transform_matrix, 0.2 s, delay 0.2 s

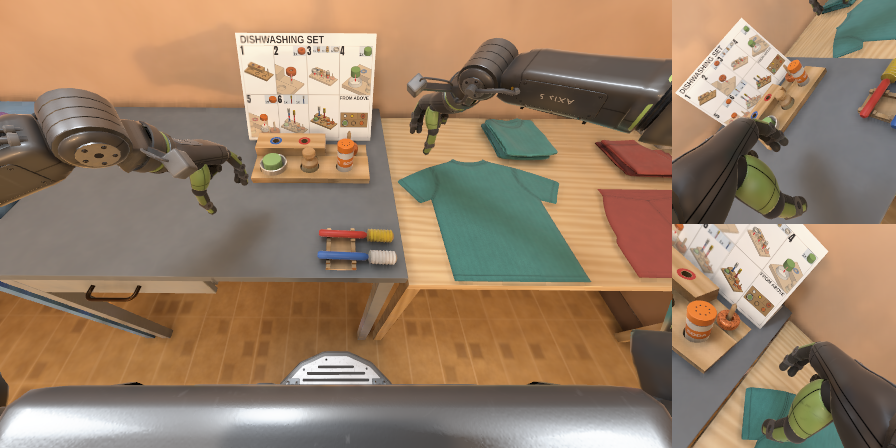R 617 -208 1003, 0 0 -100, 99 11 0, 66, tips 15 6 124, 24 88 126, 6 87 125, -10 40 66, -21 39 60. L 425 216 1016, 0 -1 -100, -90 43 0, 70, tips 15 -4 125, 23 -90 126, 6 -89 126, -10 -41 65, -22 -39 59. Base. Head 0 54. Camera 96 3 1373, 58 0 -82, 0 -100 0
right matrix: -0.105 0.994 0.000 0.617 0.994 0.105 0.001 -0.208 0.001 0.000 -1.000 1.003; gripper: 0.066; thumb: 0.015 0.006 0.124; index: 0.024 0.088 0.126; middle: 0.006 0.087 0.125; ring: -0.010 0.040 0.066; little: -0.021 0.039 0.060
left matrix: -0.432 -0.902 -0.004 0.425 -0.902 0.432 -0.012 0.216 0.012 -0.001 -1.000 1.016; gripper: 0.070; thumb: 0.015 -0.004 0.125; index: 0.023 -0.090 0.126; middle: 0.006 -0.089 0.126; ring: -0.010 -0.041 0.065; little: -0.022 -0.039 0.059
base: 0.000 0.000 0.000
head: -0.001 0.951

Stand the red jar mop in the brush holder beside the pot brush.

right matrix: -0.106 0.994 0.000 0.616 0.994 0.106 0.003 -0.210 0.003 0.001 -1.000 1.003; middle: 0.006 0.089 0.125; ring: -0.010 0.040 0.065; little: -0.021 0.040 0.059
left matrix: -0.432 -0.902 -0.003 0.425 -0.902 0.432 -0.009 0.214 0.009 -0.001 -1.000 1.016; thumb: 0.015 -0.005 0.125; index: 0.024 -0.090 0.126; middle: 0.006 -0.090 0.126; ring: -0.010 -0.041 0.066; little: -0.021 -0.039 0.059
head: 0.001 0.950
